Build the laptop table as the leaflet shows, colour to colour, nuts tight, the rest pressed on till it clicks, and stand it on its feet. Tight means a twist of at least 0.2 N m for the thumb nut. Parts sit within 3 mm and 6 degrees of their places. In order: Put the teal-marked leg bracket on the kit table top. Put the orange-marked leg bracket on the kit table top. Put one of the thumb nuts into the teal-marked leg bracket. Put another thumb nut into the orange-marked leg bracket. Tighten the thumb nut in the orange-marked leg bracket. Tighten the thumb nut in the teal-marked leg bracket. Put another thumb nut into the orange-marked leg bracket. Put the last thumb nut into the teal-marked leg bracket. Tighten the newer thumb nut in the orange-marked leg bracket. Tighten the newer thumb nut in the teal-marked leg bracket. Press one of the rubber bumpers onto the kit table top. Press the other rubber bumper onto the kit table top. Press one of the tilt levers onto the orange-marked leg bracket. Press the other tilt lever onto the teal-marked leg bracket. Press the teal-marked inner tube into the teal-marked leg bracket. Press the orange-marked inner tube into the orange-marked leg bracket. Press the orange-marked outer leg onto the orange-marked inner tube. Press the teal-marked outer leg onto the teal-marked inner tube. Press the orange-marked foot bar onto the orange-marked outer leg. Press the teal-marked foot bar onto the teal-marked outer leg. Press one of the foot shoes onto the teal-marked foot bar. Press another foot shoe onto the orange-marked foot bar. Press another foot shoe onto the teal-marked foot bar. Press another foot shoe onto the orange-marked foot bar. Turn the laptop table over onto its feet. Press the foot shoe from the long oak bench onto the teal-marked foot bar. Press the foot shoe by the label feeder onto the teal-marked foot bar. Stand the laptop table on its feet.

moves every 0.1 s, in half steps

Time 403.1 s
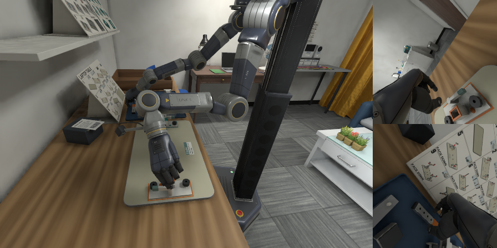C530 R423618495492593536402501478017t515524624i515570625m506543574r490540566l479539559e520548516 L494602334537593500488505599008t515469624i515437626m507456574r490460566l479461560e545564388

R504526500
R503520502t501504500i500497500
R503510502t501505500i500496500
Ri500496500
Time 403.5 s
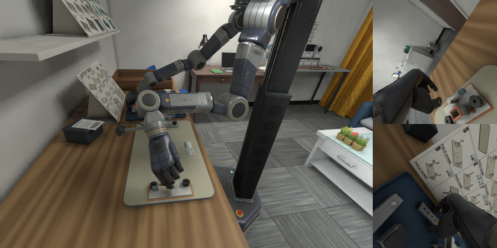C530 R423621494492593536402500478014t515527624i515568625m506543574r490540566l479539559e519547514 L494602334537593500488505599008t515469624i515437626m507456574r490460566l479461560e545564388

R505506503500500500500t500504500i500495500
R505500503t500504500i500495500
R504476505t501505500i501494500
R503450502t501504500i501494500e504502525
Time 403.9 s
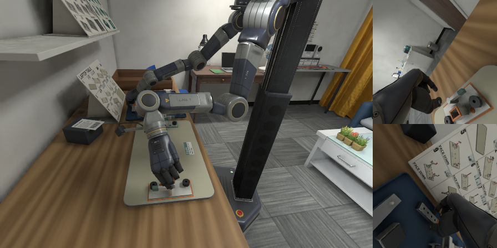C530 R423617494492593536402500478008t515530625i515564626m506543574r490540566l479539559e520548516 L494602334537593500488505599008t515469624i515437626m507456574r490460566l479461560e545564388

R507440499493502501500t500502499i500496499
R514446499485504498500t501509497i501491497m500500498r500500498l500501499
R524456495470504497500t501515495i502486495m500500497r500500497l500500497
R533466491454506497500t502517495i503485495m500500497l501500497
